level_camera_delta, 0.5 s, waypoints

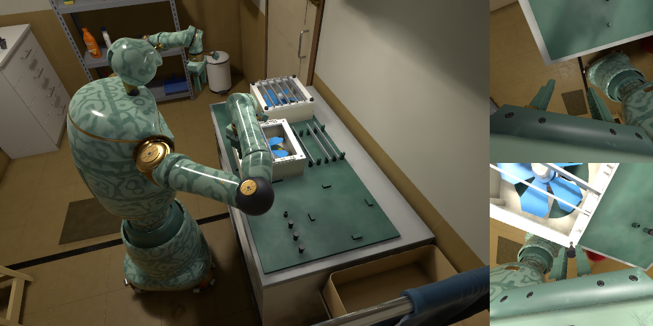R -29 680 666, 0 100 0, 76 0 -65, 16. L -226 665 1124, 0 100 0, -25 0 -97, 60. Base. Camera 1659, -3 73 68, 100 4 0

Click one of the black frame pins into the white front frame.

R499518501500500500484 L500500500500501500500 B500500500
